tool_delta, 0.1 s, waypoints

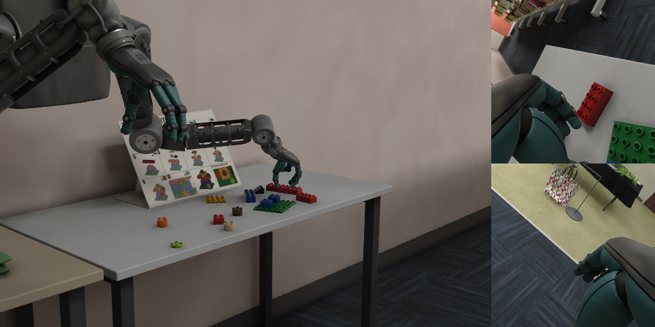R -153 171 1103, 0 100 0, 86 0 -52, 96, tips 15 -12 123, 21 106 124, 4 106 125, -13 107 122. L 125 503 2130, -14 94 30, -91 0 -42, 39, tips 15 -21 124, 24 -75 125, 6 -75 125, -10 -40 65. Base. Camera 1308, 0 20 98, 100 0 0

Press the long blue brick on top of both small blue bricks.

R500500500 L447551519505522523505t500504500i500499500m500499500r500500500 B500500500
